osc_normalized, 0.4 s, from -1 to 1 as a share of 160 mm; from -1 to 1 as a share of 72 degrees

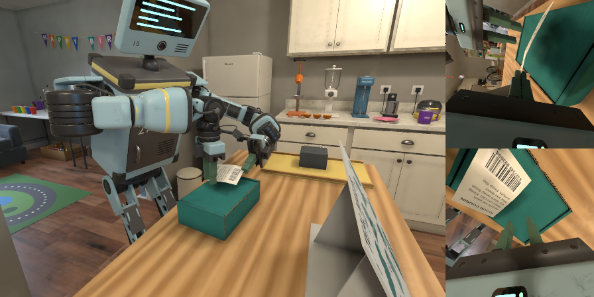R 474 -107 979, 0 0 -100, 90 -43 -1, 28. L 531 4 986, 9 -93 -37, -5 36 -93, 0. Base. Camera 892 -590 1274, -58 76 -30, 80 60 -1

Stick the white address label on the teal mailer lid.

[-0.077, 0.187, -0.076, -0.002, -0.003, 0.370, 0.49, 0.014, -0.110, -0.158, 0.000, 0.000, 0.000, 1.00, 0.000, 0.000, 0.000]
